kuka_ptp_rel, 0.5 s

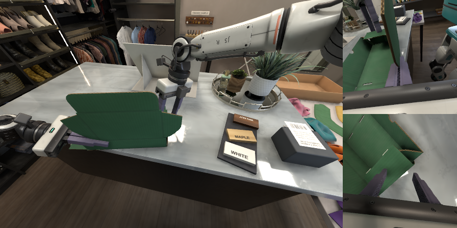R joints 116 7 -123 74 -43 64 9, 496 20 77, -8 23 -97, 63 -74 -23, 74. L joints 10 78 -23 102 -36 67 -94, 384 240 56, 6 -91 -41, -100 -4 -6, 3. Torso joints 379. Base. Head 0 45. Camera 151 -1 431, 71 0 -70, 0 -100 0

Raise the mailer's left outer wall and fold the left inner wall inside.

R: PTP_REL {A1 -2.01, A2 4.00, A3 2.55, A4 0.42, A5 -0.86, A6 0.07, A7 -9.57}
R: GRIP(82.4)
L: PTP_REL {A1 0.03, A2 -0.08, A3 -0.07, A4 0.09, A5 -0.16, A6 -0.12, A7 0.08}
L: GRIP(0.0)
SET_torso({t1 0.9})
